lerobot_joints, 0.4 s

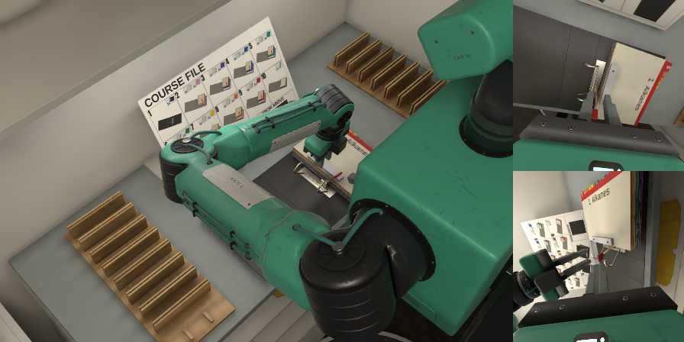R joints 28 48 -105 134 -43 -94 11, 332 -178 969, 86 -1 -50, -50 1 -86, 0. L joints 69 -4 -104 89 64 -74 -78, 427 -179 960, 8 -8 -99, 5 -100 9, 20. Torso joints 836. Base. Camera -86 574 2086, 42 -43 -79, -72 -70 0
{"right_j1.pos": 27.8, "right_j2.pos": 47.8, "right_j3.pos": -105.3, "right_j4.pos": 133.9, "right_j5.pos": -42.6, "right_j6.pos": -94.1, "right_j7.pos": 11.2, "right_grip.pos": 0, "left_j1.pos": 69.3, "left_j2.pos": -4.2, "left_j3.pos": -103.8, "left_j4.pos": 89.1, "left_j5.pos": 63.7, "left_j6.pos": -74.0, "left_j7.pos": -77.9, "left_grip.pos": 18, "t1.pos": 835.9, "forward.pos": 0.0, "left.pos": 0.0, "turn_left.pos": 0.0}

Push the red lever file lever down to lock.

{"right_j1.pos": 32.6, "right_j2.pos": 47.5, "right_j3.pos": -101.8, "right_j4.pos": 130.6, "right_j5.pos": -35.6, "right_j6.pos": -89.3, "right_j7.pos": 11.3, "right_grip.pos": 0, "left_j1.pos": 64.4, "left_j2.pos": 15.0, "left_j3.pos": -106.9, "left_j4.pos": 115.2, "left_j5.pos": 32.7, "left_j6.pos": -69.6, "left_j7.pos": -48.7, "left_grip.pos": 18, "t1.pos": 835.6, "forward.pos": 0.1, "left.pos": 0.0, "turn_left.pos": 0.0}
